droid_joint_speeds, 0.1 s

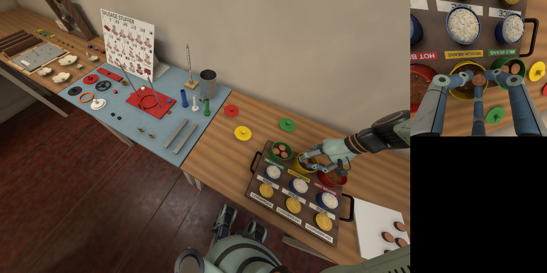R joints 12 18 107 19 59 -83, 391 -22 84, -16 29 -94, 52 84 16, 25, tips 0 -19 146, 18 10 146, -19 10 146. Torso joints 203. Base. Camera 33 242 613, 42 24 -88, 50 -87 0

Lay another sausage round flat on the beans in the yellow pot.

[0.00, 0.05, 0.03, 0.01, -0.07, -0.02, 0.93, 0.000, 0.000, 0.000, 0.000, 0.000, 0.000, 0.000, 0.000, 0.000, 0.000, 0.000, 0.000, 0.00]
